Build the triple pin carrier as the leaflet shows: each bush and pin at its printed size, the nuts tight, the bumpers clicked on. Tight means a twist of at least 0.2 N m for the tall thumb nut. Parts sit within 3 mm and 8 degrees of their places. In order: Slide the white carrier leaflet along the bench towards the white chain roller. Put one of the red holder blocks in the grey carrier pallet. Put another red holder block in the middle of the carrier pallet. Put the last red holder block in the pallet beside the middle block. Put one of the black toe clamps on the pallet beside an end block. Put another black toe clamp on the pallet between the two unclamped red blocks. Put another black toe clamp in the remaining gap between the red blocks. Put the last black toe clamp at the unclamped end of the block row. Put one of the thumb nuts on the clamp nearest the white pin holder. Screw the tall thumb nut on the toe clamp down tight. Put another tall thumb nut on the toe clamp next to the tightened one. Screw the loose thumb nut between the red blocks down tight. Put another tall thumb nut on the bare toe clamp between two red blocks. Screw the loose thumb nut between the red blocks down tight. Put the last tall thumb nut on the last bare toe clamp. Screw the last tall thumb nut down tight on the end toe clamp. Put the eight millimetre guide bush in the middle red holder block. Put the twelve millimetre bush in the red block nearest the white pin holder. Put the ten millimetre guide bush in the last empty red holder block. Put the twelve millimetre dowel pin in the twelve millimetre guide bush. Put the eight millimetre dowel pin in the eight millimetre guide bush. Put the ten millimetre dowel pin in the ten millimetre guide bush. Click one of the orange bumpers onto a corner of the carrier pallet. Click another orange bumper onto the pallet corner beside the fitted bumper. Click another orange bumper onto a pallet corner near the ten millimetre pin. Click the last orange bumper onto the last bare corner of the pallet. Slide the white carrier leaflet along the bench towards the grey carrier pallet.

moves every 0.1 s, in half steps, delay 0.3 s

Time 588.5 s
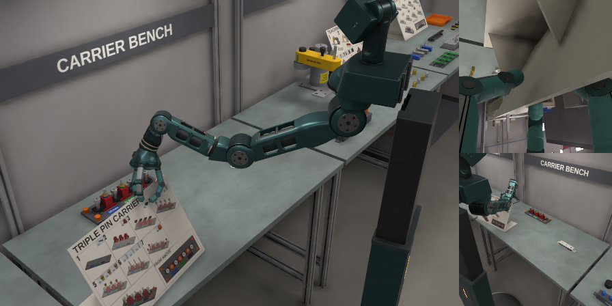C531 R431727564500576435578459452032t500477652i520512653m477514652e507698586

Rt500505500i495497500m504497500
Rt500505500i495497499m504497500
Rt500505500i494497499m504497500
Rt500505500i494497499m504497500
Rt500505500m505497500
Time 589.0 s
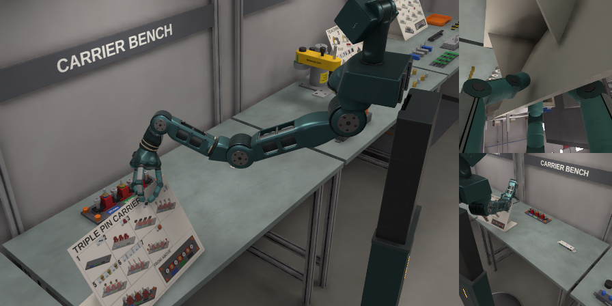C531 R431727564500576435578459452018t500485652i514508653m482510653e507698586

Rt500499500i495497500m505497500
Rt500499499i494497499m505497500
R500502500i494496499m505497500
Rm505497500
Rm505497500
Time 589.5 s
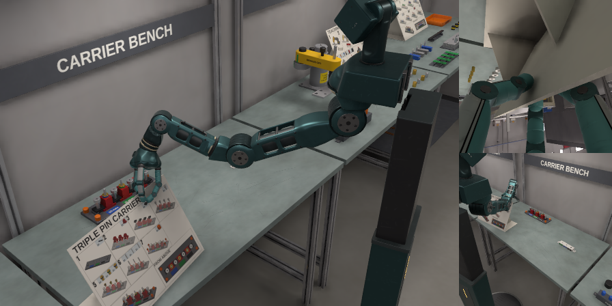C531 R431727564500576435578459452007t500488653i509505654m489506653e507698586

Rt500506497i491495494m507496495
Rt500512494i484491489m513492490
Rt500516491i479488484m518490485
R502498507t500515492m517490487
R509496515
R514496527
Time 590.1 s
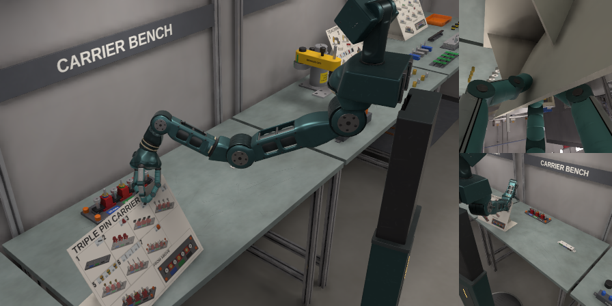C531 R431727564500576435578459452001t500488652i506503653m494504652e507699586

R521498538
R525498546
R530498549
R530498552499498502500
R528500551
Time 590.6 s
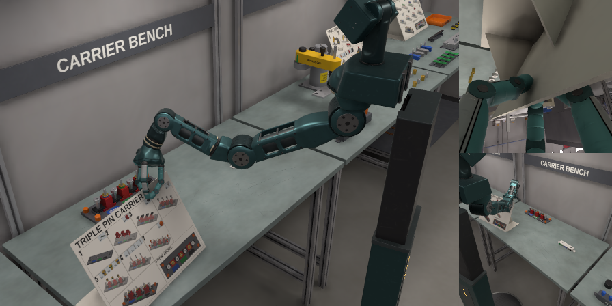C531 R434727570500576435578459452000t500488652i506503653m494503651e509702590

R528500551
R530498552
R530500552
R530498549
R530498549
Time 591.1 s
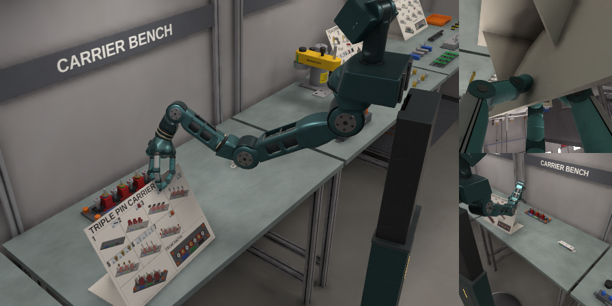C531 R442727583499576435578460453000t500488652i506503653m494503651e513706597

R530500552
R530500552500498500500
R528500551
R528498551
R528498551
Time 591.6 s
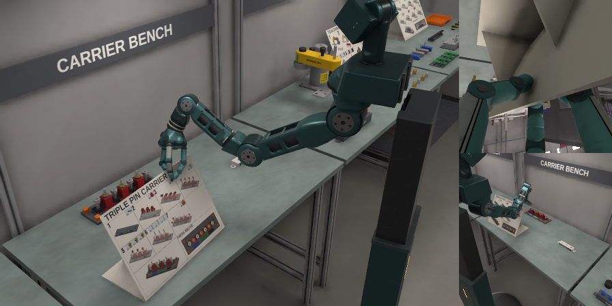C531 R450727597499576435578460453000t500488652i506503653m494503651e517709605

R528498548
R525500543
R518500532
R514498521
R507498511
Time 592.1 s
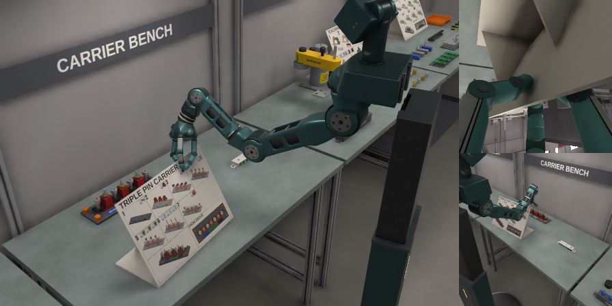C531 R458727611500576435579460453000t500488652i506503653m495503651e521709613

hold
R500500500
hold
hold
Rt500507497i489494494m509495495
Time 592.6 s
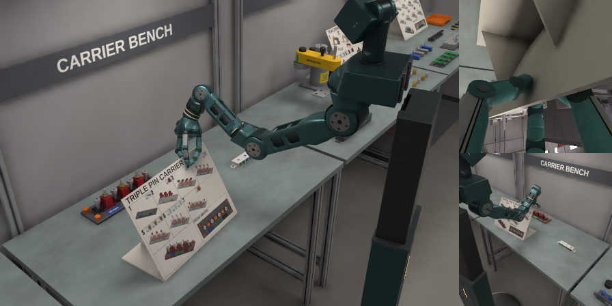C531 R461727617500576435579460453000t500488652i506503653m494503651e523709616

Rt500501500i499500500m501500500
Rt500499500i501500500m499500500
Rt500499499i501501499m499501499
Rt500499499i501501499m499501499
Rt500498499i502501499m498501499
Rt500491500i511507500m491505501
Rt500485500i518511499m486508501
Rt500483501i518511500m483510501
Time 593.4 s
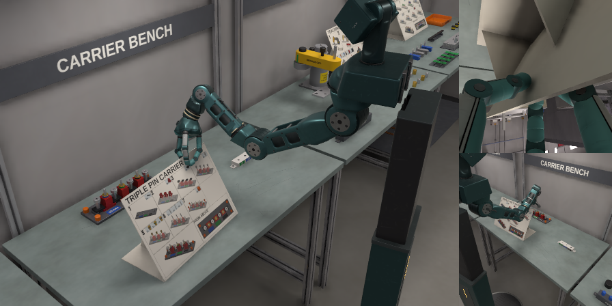C531 R461727616500576435579460453005t500485652i508505653m492505651e523709616

Rt500485500i515509500m484509500
Rt500492500m489506500
Rt500498500
Ri501501500
hold
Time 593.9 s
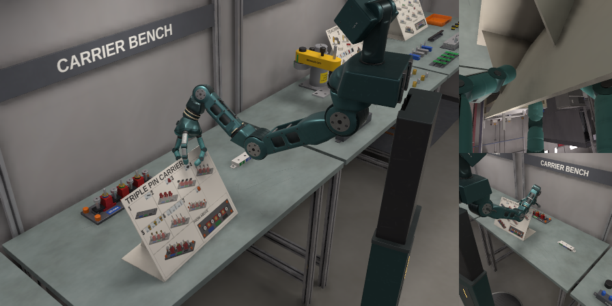C531 R461727617500576435579460453050t500464652i529517652m473516652e523709616

R499494504
R497484510
R494470521
R491456531
R488446537t500494500i505503500m495503500
R487442538t500490500i509505500m491505500
